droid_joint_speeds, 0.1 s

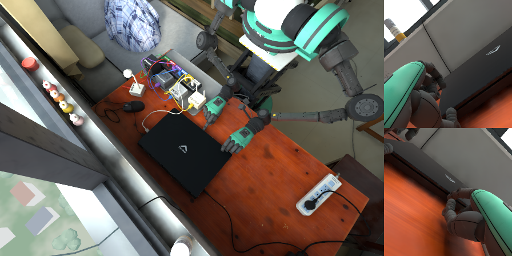R joints 37 12 -72 101 -32 -72 74, 488 94 -10, 49 7 -87, 86 10 50, 0, tips 33 78 95, 28 111 121, 5 40 64, -10 38 59, -22 37 55. L joints 61 73 -91 120 -33 -52 112, 540 257 38, 64 0 -77, -77 0 -64, 23, tips 17 -20 106, 16 -73 108, 6 -44 74, -10 -40 66, -22 -39 60. Torso joints 208. Base. Camera 805 384 878, -24 -33 -91, -77 64 -3

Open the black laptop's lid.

[0.00, 0.00, 0.00, 0.00, 0.00, 0.00, 0.00, 1.00, 0.000, 0.000, 0.000, 0.000, 0.000, 0.000, 0.000, 0.000, 0.000, 0.000, 0.000, 0.000, 0.000, 0.000, 0.000, -0.05, 0.13, 0.07, -0.21, -0.70, 0.83, 0.51, 0.76, 0.000, 0.000, 0.000, 0.000, 0.000, 0.000, 0.000, 0.000, 0.000, 0.000, 0.000, 0.000, 0.000, 0.000, 0.000, 0.000, 0.000, 0.000, 0.00]
